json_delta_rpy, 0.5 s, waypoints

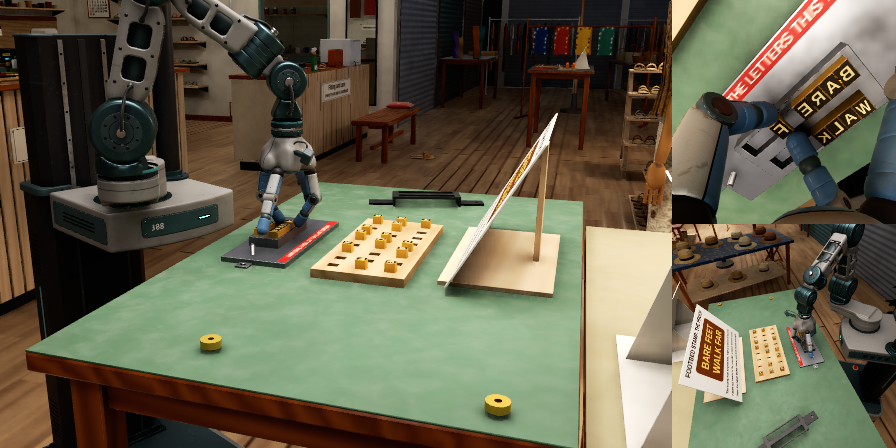R 367 156 48, 0 0 -100, -90 -43 0, 18, tips 0 -21 158, 116 0 145, 0 16 156, -116 0 145. Base. Camera 1358 -717 400, -68 69 -27, 71 70 0

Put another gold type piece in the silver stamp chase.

{"arm": {"position": {"x": 20.9, "y": -2.3, "z": 21.8}, "rotation": {"roll": -0.1, "pitch": 0.0, "yaw": -13.4}, "grip": 0.18, "thumb": {"thumb_x": 0.0, "thumb_y": -2.7, "thumb_z": 0.0}, "index": {"index_x": 7.9, "index_y": 0.0, "index_z": -6.7}, "middle": {"middle_x": 0.0, "middle_y": 7.2, "middle_z": 0.8}, "ring": {"ring_x": -7.9, "ring_y": 0.0, "ring_z": -6.2}}, "base": {"forward": 0.1, "left": 0.0, "turn_left": 0.0}}
